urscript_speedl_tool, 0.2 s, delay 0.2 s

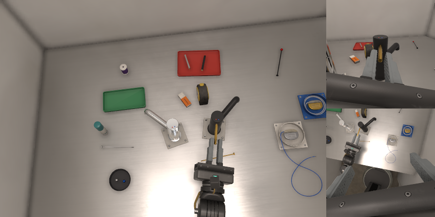R 344 376 117, -17 93 33, 89 0 46, 110. L 88 854 218, 13 0 99, 97 22 -13, 16. Base. Camera 976, -8 93 37, 100 9 0

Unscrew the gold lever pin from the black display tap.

speedl(in_tool([0.000, 0.000, 0.000, 0.00, 0.00, 0.00]), a=5) # right
rq_move(0) # right
speedl(in_tool([0.002, 0.000, 0.001, 0.01, 0.03, 1.44]), a=5) # left
rq_move(205) # left
set_base([0.000, 0.000, 0.00])
